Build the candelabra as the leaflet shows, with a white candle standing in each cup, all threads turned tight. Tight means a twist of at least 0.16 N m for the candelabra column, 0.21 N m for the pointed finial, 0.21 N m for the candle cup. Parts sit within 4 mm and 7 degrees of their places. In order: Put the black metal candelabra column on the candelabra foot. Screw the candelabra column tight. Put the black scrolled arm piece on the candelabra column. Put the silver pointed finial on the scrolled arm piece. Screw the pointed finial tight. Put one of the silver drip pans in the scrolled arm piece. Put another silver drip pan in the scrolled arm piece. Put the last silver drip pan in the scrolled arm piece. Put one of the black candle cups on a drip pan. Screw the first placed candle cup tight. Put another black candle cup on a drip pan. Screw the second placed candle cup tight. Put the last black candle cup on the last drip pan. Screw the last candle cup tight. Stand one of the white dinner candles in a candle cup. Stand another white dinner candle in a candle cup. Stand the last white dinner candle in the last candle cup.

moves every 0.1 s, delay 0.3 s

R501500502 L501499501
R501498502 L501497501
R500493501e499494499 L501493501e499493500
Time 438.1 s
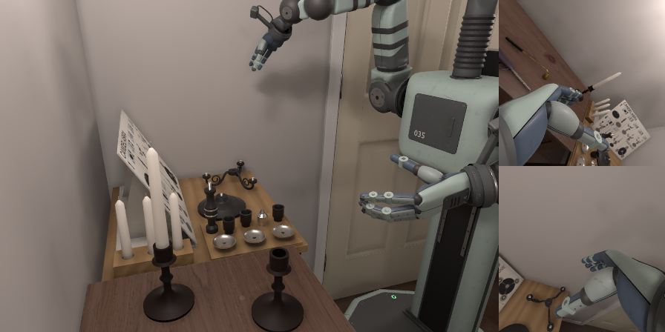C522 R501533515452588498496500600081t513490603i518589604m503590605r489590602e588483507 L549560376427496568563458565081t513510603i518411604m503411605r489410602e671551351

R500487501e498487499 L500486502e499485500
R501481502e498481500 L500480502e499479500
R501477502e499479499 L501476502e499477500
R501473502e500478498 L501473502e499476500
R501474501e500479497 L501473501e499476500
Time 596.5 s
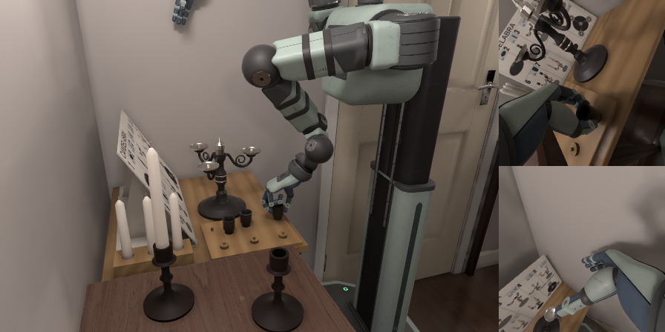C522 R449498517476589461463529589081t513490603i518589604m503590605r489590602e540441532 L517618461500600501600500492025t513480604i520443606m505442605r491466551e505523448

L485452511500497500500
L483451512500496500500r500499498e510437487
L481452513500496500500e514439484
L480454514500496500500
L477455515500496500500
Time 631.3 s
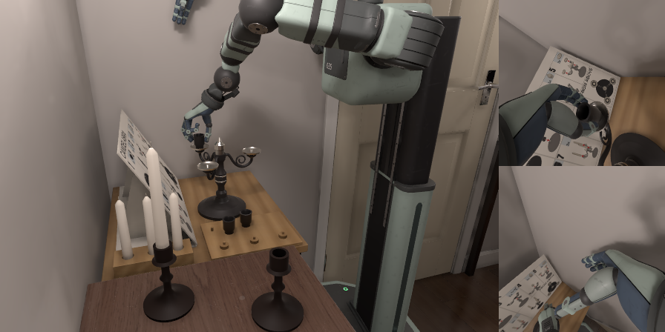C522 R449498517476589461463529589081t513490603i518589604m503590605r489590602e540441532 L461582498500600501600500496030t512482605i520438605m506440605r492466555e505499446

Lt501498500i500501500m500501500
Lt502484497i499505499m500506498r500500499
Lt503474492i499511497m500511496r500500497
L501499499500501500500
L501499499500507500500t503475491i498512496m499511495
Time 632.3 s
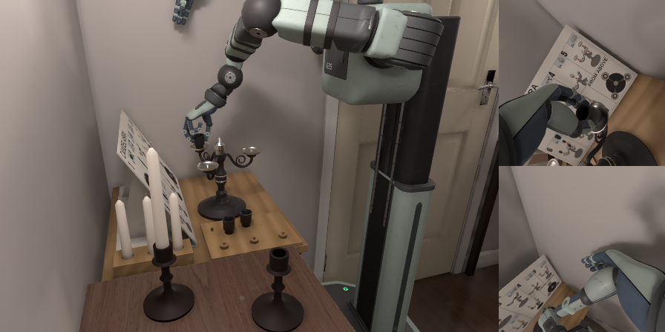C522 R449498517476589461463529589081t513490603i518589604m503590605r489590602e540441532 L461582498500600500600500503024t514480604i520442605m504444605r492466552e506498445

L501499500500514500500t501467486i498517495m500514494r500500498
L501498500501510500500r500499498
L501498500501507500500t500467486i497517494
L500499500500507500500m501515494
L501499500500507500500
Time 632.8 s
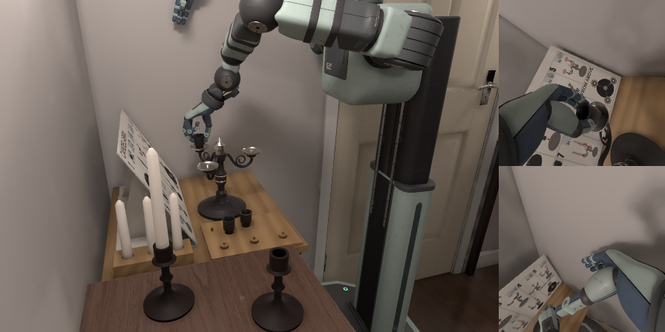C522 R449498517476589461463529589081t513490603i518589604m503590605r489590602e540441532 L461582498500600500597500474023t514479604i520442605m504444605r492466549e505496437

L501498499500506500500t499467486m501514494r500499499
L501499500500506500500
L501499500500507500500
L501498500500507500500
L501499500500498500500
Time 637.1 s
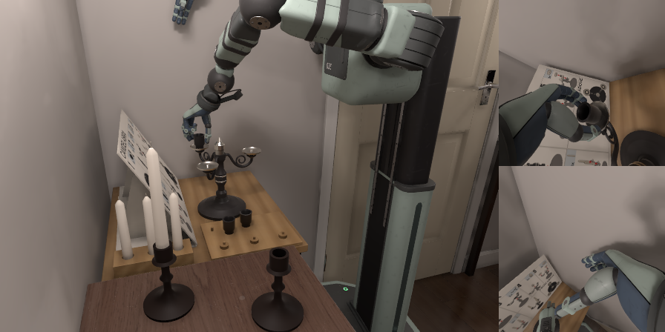C522 R449498517476589461463529589081t513490603i518589604m503590605r489590602e540441532 L460582498499600500585501448046t513490604i520432605m505432605r492466555e506495431

L521472476500497500500
L529482465500496500500e513482465
L535494458500496500500e513491460
L536505457500496500500
L535514458500497500500
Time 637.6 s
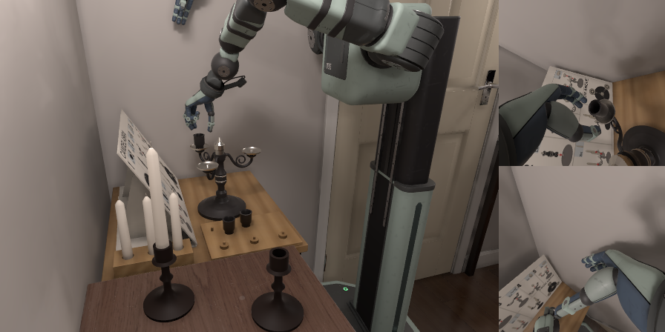C522 R449498517476589461463529588081t513490603i518589604m503590605r489590602e540441532 L466570491499600500587501450046t513490604i520432605m505432605r492466555e510484421

L533522460500497500500
L531529464500496500500
L528536468500496500500
L524541472500496499500
L520546477500496499500e503543476
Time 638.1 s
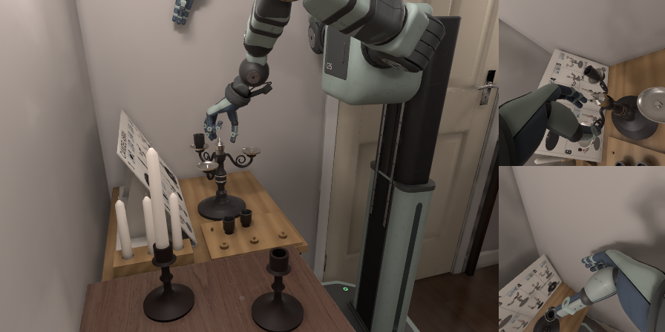C522 R449498517476589461463529589081t513490603i518589604m503590605r489590602e540441532 L483576469499600500590501456046t513490604i520432605m505432605r492466555e516487402

L515550482500496500500
L511552487499496500500
L508547491499497500500
L505537496500498500500
L503524498500498501500
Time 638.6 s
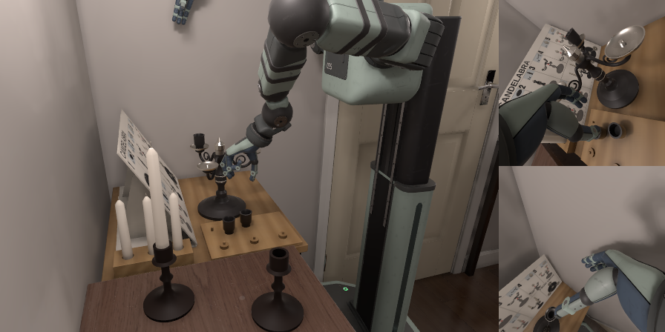C522 R449498517476589461463529589081t513490603i518589604m503590605r489590602e540441532 L493600456499600500593501463046t513490604i520432605m505432605r492466555e517508391

L502511500
hold
Lt500499500
hold
hold
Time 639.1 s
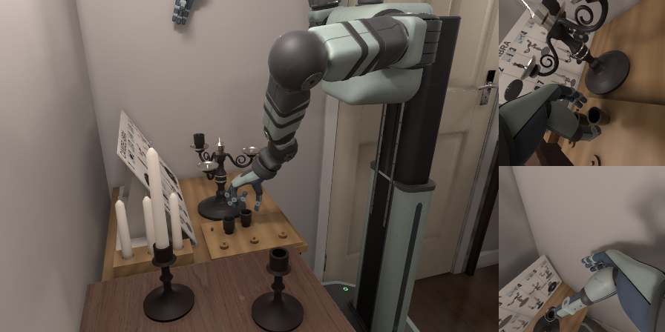C522 R449498517476589461463529589081t513490603i518589604m503590605r489590602e540441532 L495614454499600500594501467046t513490604i520432605m505432605r492466555e517517391

hold
hold
L500499500
L500499501
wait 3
L501501500
L501504500
L501505500
L500505501
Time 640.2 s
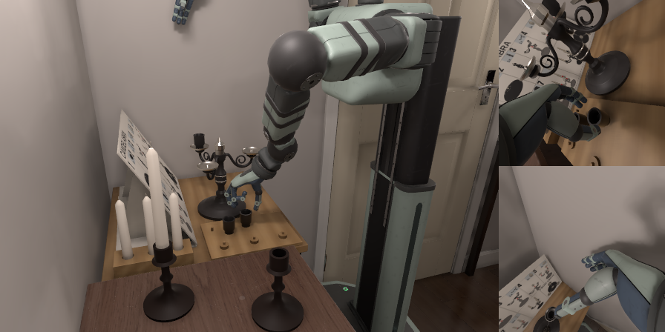C522 R449498517476589461463529589081t513490603i518589604m503590605r489590602e540441532 L495614454499600500594501467045t513490604i520432605m505432605r492466555e517517391

L500505501e501506498
L501506500
L501506500
L501505500
L501505501
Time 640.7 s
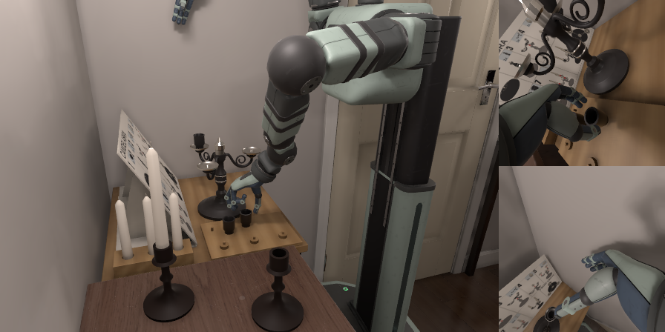C522 R449498517476589461463529589081t513490603i518589604m503590605r489590602e540441532 L494617454499600500594501467045t513489604i520432605m505432605r492466555e518520391

L501505500t500499500i500501500m500501500
L501505500t500496500i500504500m500504500
L501505500t500495500i500505500m500505500
L501504501t500495500i500505500m500505500
Lt500496500i500505500m500505500
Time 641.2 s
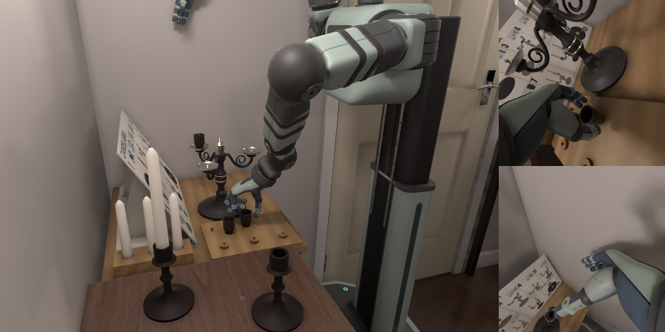C522 R449498517476589461463529589081t513490603i518589604m503590605r489590602e540441532 L494620454499600500594501467044t513489604i520432605m505432605r492466555e517522392

Lt500496500i500506500m500505500
Li500506500m500505500
Lt500496500i500506500m500505500
Lt500501500i500501500m500505500
Lt500498500i499502500m500501500
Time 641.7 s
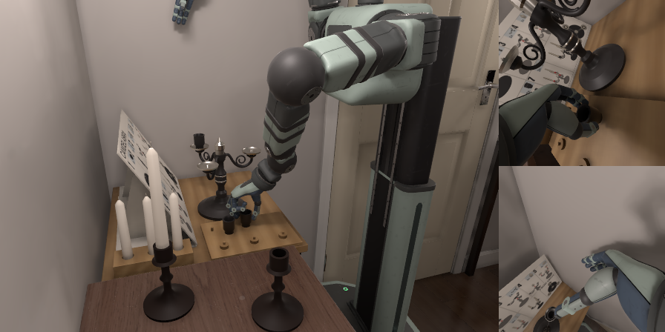C522 R449498517476589461463529589081t513490603i518589604m503590605r489590602e540441532 L494621454499600500594501467030t513483604i520441606m505440605r492466555e517523393

Lt501490498i499505498m500503498r500500499
L501499500t501486497i499506498m500503498r500500497
L501493500t501488498
L501485500t501488498i499506499m500504499
L500474500500497499500m500505498r500500498
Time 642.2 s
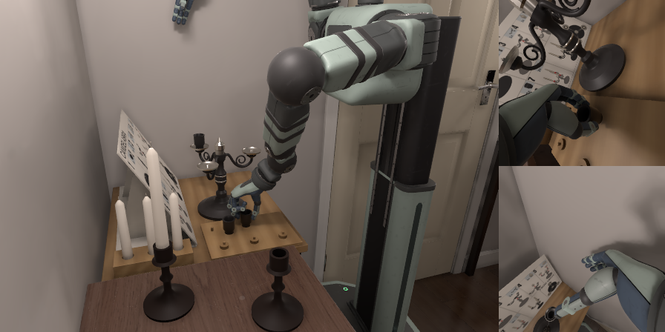C522 R449498517476589461463529589081t513490603i518589604m503590605r489590602e540441532 L494621454499600500594501467026t513482604i520443605m505443605r492466554e517523393

L499466500501493499500t501488497i499507498r500500498
L497457501500490499500t501486497i499509498m500506498r500500498e498473504
L495451502500488499500t501484496m499507498r500500498
L491448503500486500500r500500498
L486448503499485500500r500500498
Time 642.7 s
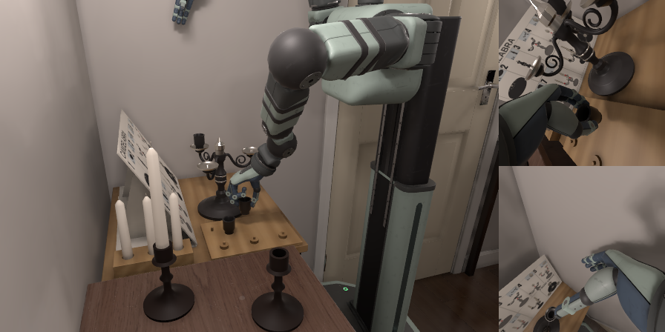C522 R449498517476589461463529589081t513490603i518589604m503590605r489590602e540441532 L494610454500600501596500473026t513481604i520443605m506443605r492466551e517516391

L480450505499485500500r500499498
L475453506499485500500
L469462507499486500500e498473522
L464471508500486500500e497485520
L468484507500489500500i499509497r499499499e495495517
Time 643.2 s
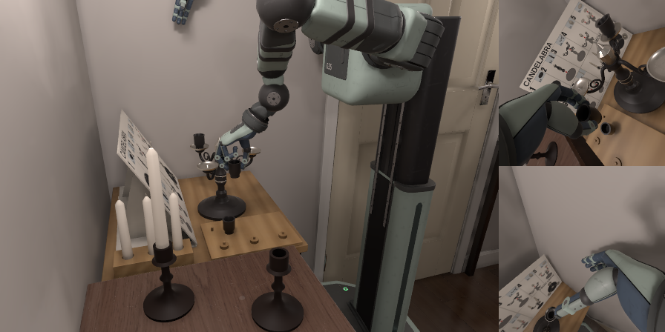C522 R449498517476589461463529589081t513490603i518589604m503590605r489590602e540441532 L485582456500600501600500499025t513481604i520443606m504443605r492465548e513491405

L476495506500492500500
L486501504
hold
hold
hold
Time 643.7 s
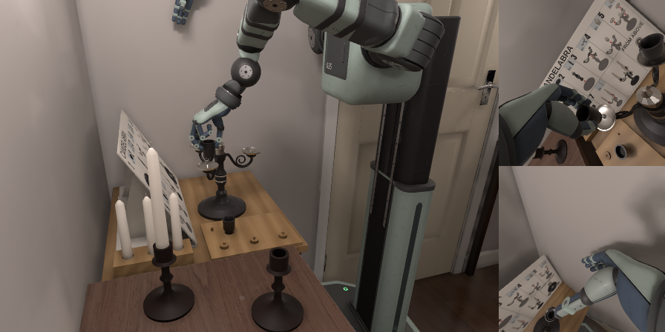C522 R448498517476589461463529589081t513490603i518589604m503590605r489590602e540441532 L470575460501600500599499516025t513481604i521444605m504443605r491464547e511488413

hold
L501499500500499500500
hold
hold
L501503500
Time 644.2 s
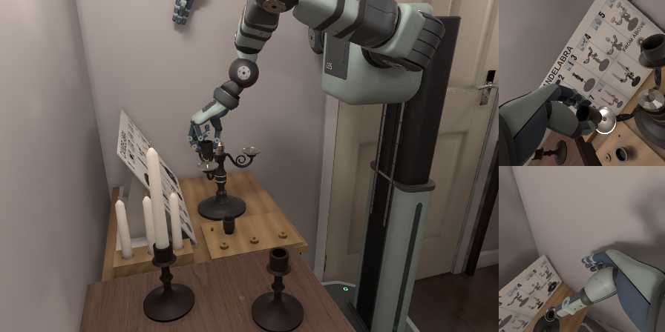C522 R449498517476589461463529589081t513490603i518589604m503590605r489590602e540441532 L470575460500600500599500517025t513481604i521444605m504443605r491464547e511488413

L501508500
L501510500
L500508500
L500505500
hold
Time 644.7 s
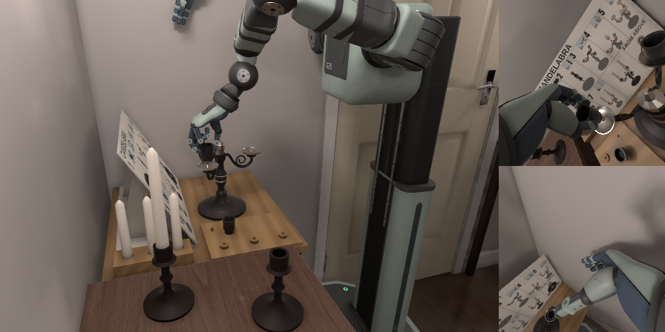C522 R449498517476589461463529589081t513490603i518589604m503590605r489590602e540441532 L470577460500600500599500517025t513481604i521444605m504443605r491464547e510489413

hold
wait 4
L502500500
L502501500
L502502500
L502503500
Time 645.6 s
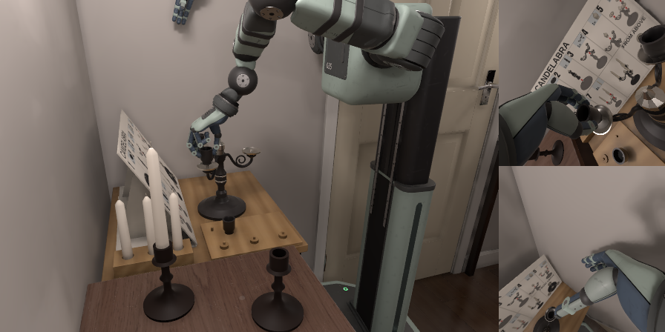C522 R449498517476589461463529589081t513490603i518589604m503590605r489590602e540441532 L470579460500600500599500517025t513481604i521444605m504443605r491464547e510491414

L501504500
L501503500
hold
L501500500500500501500
hold
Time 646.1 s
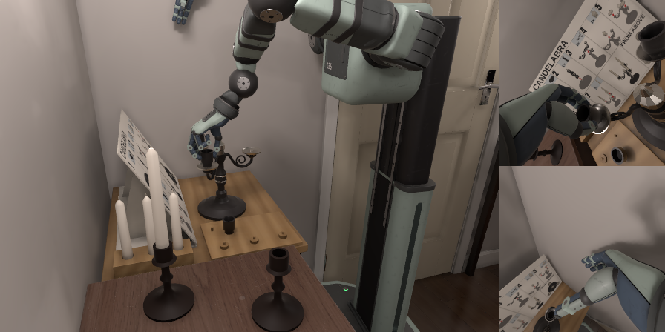C522 R449498517476589461463529589081t513490603i518589604m503590605r489590602e540441532 L470581460500600500599500517025t513481604i521444605m504444605r491464547e509492414

hold
L501500500500520500500e510488483
L502501500500541499500t500485496i498508498m501506498e520477469
L502500500501551500500e523474470
L502499500501553500500t500486496i498507498m501505498e518482478
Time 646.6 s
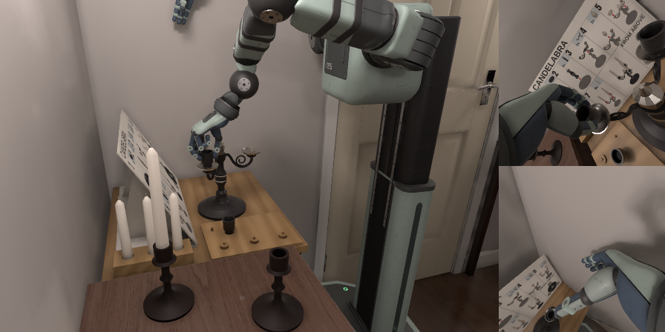C522 R449498517476589461463529589081t513490603i518589604m503590605r489590602e540441532 L470581460500600500600500508025t513481604i521444605m504444605r491464547e510490412

L501499500501555501500
L501500501501557501500t500487497
L501500500501558501500
L501499500501558500500
L501500500500558500500
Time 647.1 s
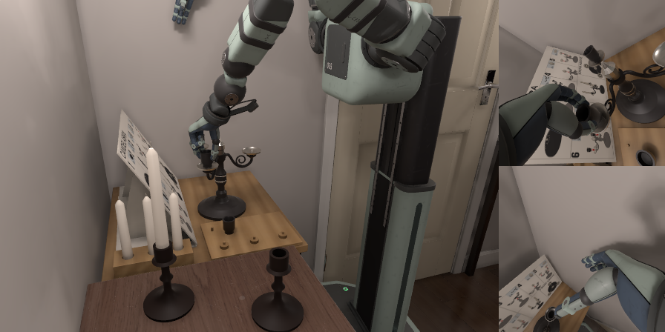C522 R449498517476589461463529589081t513490603i518589604m503590605r489590602e540441532 L470581460500600500565500424025t513481604i520444605m505443605r491464547e518484400

L501500500500558500500
L501499500500546500500
L501499500501524500500
hold
hold
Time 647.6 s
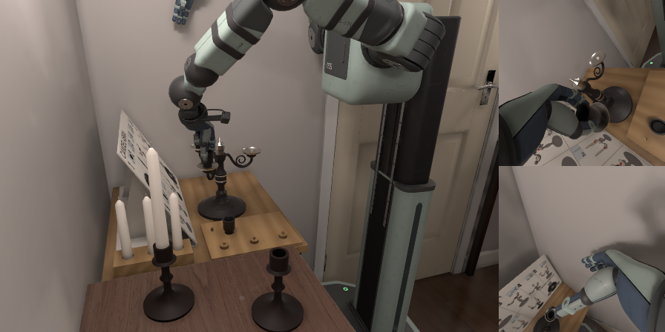C522 R449498517476589461463529589081t513490603i518589604m503590605r489590602e540441532 L471581460500600500473500404025t513481604i520443605m505443605r491464547e511488411

L501500500t499490498i499506499m500504499
L501500500499497501500t500497500i500502500m500501500
L501500500499478501500t500501500i500499500m500500499
L501500499500456500500m500499500
L502499498500445500500t501500500
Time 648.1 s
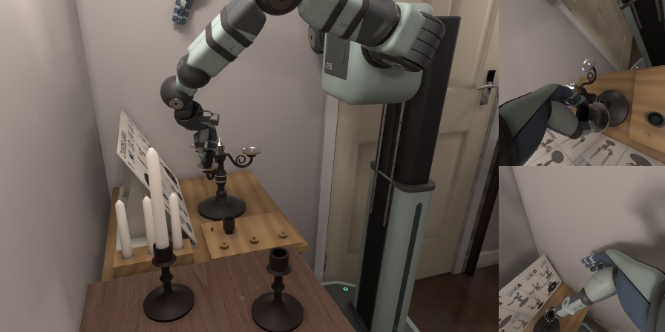C522 R449498517476589461463529589081t513490603i518589604m503590605r489590602e540441532 L471581460499600500469500405026t513482604i520443605m505443605r491464547e511488412

L502499498500443500500t501500500i500499500m500499500e516493475
L501498500500442500500t500503500i500497500m500498500
L500499500500442500500t500502500i500497500
L499499500500446501500m500499499
L500500500500450501500t499499500i499500500r500501502e489498524
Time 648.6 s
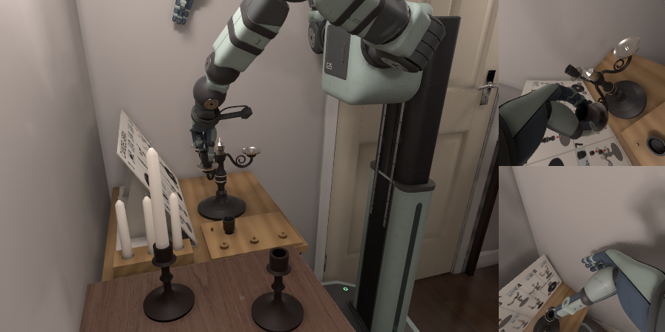C522 R449498517476589461463529589081t513490603i518589604m503590605r489590602e540441532 L471581459500600500557500418032t513483604i520440605m506439605r491464547e518484400

L500499501499452500500t499496500i499505500m499500500r501502509e485502532
L501499501499452500500t499495500m500499501
L501499501500457501500t500495500i500500499
L501499500500474501500t500496500i500499499r500500502
L501499500499494500500t501498500i500504500m500502500
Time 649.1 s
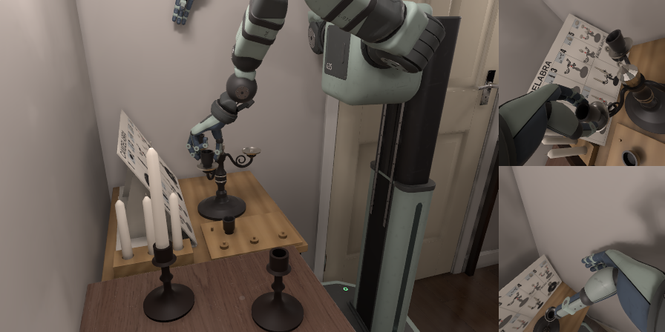C522 R449498517476589461463529589081t513490603i518589604m503590605r489590602e540441532 L471581459500600500600500494030t512482604i520440606m505437605r492466554e513482414

L500499498499519500500t501494499i500506500m500504499r500500498
L500500498500538500500t501495499e513489468
L501500498501548500500t500493498r500500497e517482475
L501499499501552500500t499492498i499504499e514488479
L501499500501555500500t498491498i499505499m500503499r500500498
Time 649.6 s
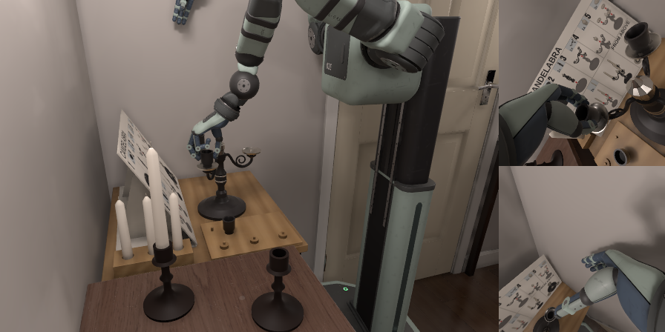C522 R449498517476589461463529589081t513490603i518589604m503590605r489590602e540441532 L471581460500600499599500490027t514480605i520442606m505440605r492466554e514480416

L500499500501557500500t498490498i499507499m500504499r500500498
L500499499501558500500t499489497i499507498r500500498
L500499499501559500500t499488497m500504499r500500498
L500499500501558501500t499486497i499509498m500506499r500500498
L500499500501558501500r500500498
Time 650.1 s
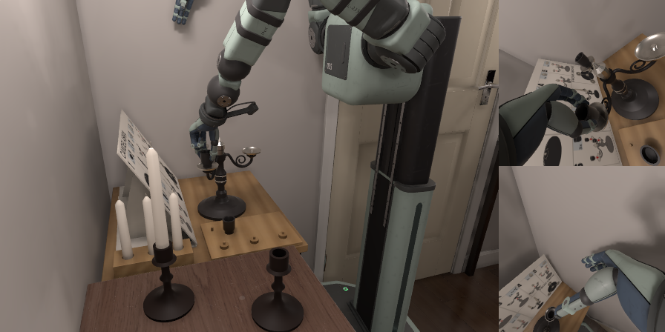C522 R449498517476589461463529589081t513490603i518589604m503590605r489590602e540441532 L471581459500600499557499418026t513479604i520442606m505440605r492466551e517478407

L500499500500546500500t499493498i499504499m500503499r500500499
L500499500500524500500t500500499i500499500m500500499r500500501
L501499501500495501500t500501500m500499500
L501499500500467501500i500499500m500499500
L502499500500450500500t499500500i500499500m500498500
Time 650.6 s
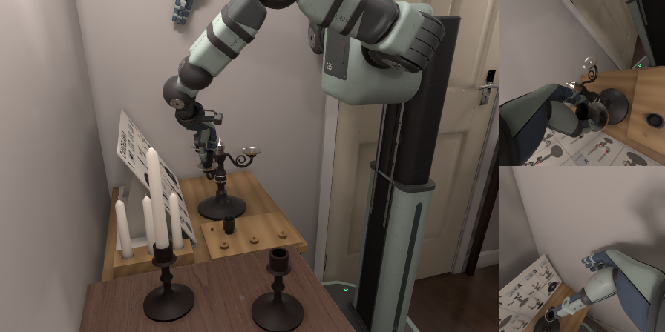C522 R449498517476589461463529589081t513490603i518589604m503590605r489590602e540441532 L471582459500600500468500405027t514480604i520441605m506440605r492466549e510487416

L502499500501443500500t500500499i500499500m500498500e516487476
L501499501501442500500t500502500i500498500m500497500
L500499500500443500500m500499500
L500499501499445501500
L500499501499448501500t500502500i500499500r500500503e495491523
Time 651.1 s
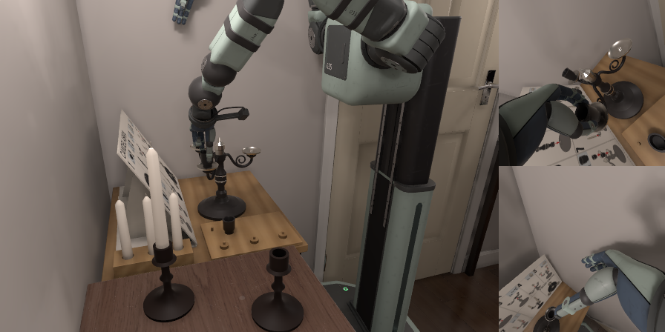C522 R449498516476589461463529589081t513490603i518589604m503590605r489590602e540441532 L471581459500600500548500412031t513482604i520439606m506437605r492466550e517480407

L500499501500451501500t500498500i499504499m500501500r500500506e491496530
L500499501500452501500t500495500i499506499m500504500
L501499500500453500500i500505500m500504500
L500499500500465501500t500496500i500499500m500504500
L501499500500483500500t500501500m500504500
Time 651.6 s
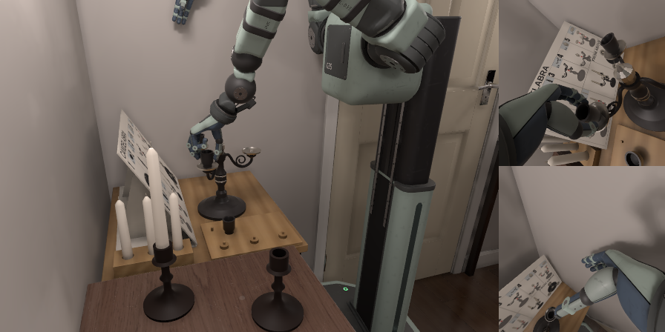C522 R449498517476589461463529589081t513490603i518589604m503590605r489590602e540441532 L471581459500600500599500485030t513481604i520440605m506438605r492466555e515476420

L501500499500507500500t501496500i499503500m500501500
L501500498500529499500t501490498i499506499m499503499r500500498
L501500498500542500500t501485496i499508499m499506498e509499457
L501500498500548500500r500500497e510501459
L501499499500550500500t499485496i500508498m500507498
